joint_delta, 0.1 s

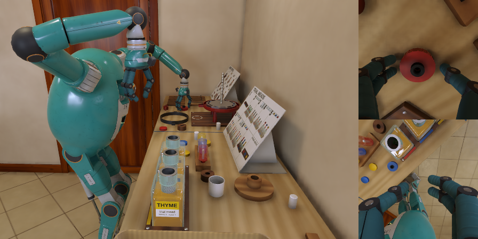R joints 74 122 -38 116 122 -100 155, 303 -430 337, 1 -1 -100, -64 -77 0, 32, tips 0 -25 145, 12 24 146, -12 24 146. L joints 97 89 -116 91 -74 53 56, 440 487 19, 0 0 -100, 74 67 0, 74, tips 0 46 145, 12 -45 146, -12 -45 147. Torso joints 458. Base. Camera 460 -1242 544, -3 94 -34, 100 3 0

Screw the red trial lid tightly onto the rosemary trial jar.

R500500500500500500500501t500501500i500500500m500500500 L500500500501500500500489t500490500i500509500m500509500 B500500500
